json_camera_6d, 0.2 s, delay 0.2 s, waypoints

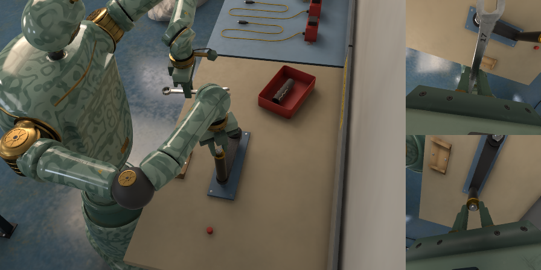R 46 41 1134, 11 61 79, 93 -33 13, 25. L -43 -135 1216, 10 61 79, -15 79 -59, 17. Base. Camera 1955, -11 -61 -78
{"right": {"position": [0.046, 0.041, 1.134], "rotation": [-0.345, -0.719, 0.603, 0.933, -0.335, 0.134], "gripper": 0.025}, "left": {"position": [-0.043, -0.135, 1.216], "rotation": [0.982, 0.060, -0.176, -0.155, 0.790, -0.593], "gripper": 0.017}, "base": [0.000, 0.000, 0.000]}

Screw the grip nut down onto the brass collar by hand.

{"right": {"position": [0.046, 0.041, 1.134], "rotation": [-0.939, -0.197, 0.283, 0.327, -0.769, 0.550], "gripper": 0.024}, "left": {"position": [-0.043, -0.135, 1.215], "rotation": [0.982, 0.059, -0.178, -0.155, 0.790, -0.593], "gripper": 0.000}, "base": [-0.001, 0.001, 0.000]}
